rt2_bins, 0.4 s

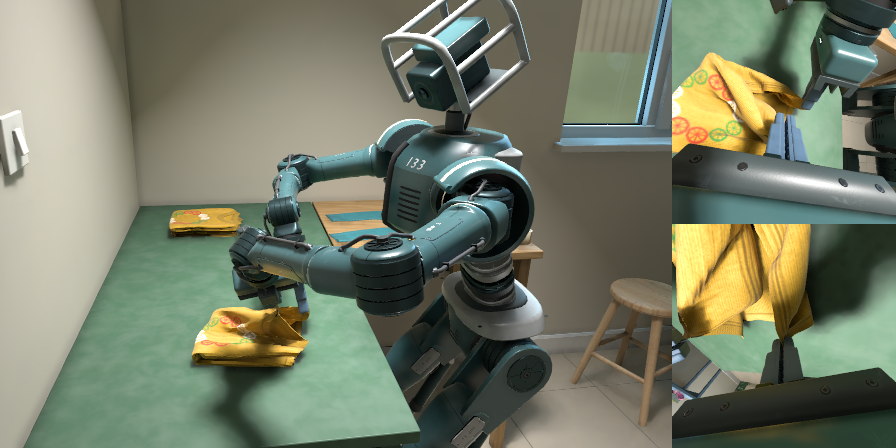R 330 9 56, -18 40 -90, -13 -92 -38, 3. L 393 74 114, -20 -64 -74, -97 4 23, 2. Base. Camera 436 1079 616, -15 -93 -33, -99 15 3

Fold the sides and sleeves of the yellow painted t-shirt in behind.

0 130 138 112 123 127 120 247 128 128 128 128 128 128 248 128 128 128
